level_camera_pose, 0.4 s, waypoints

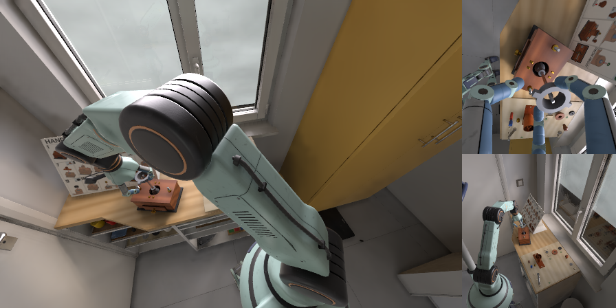R -350 517 303, 2 98 17, 6 -17 98, 55, tips 0 -35 147, 32 17 147, -31 17 147. Base. Camera 733, 0 76 65, 100 0 0
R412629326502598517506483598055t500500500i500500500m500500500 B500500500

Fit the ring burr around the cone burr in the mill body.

R413646326502598517506483598040i473496492m525497492
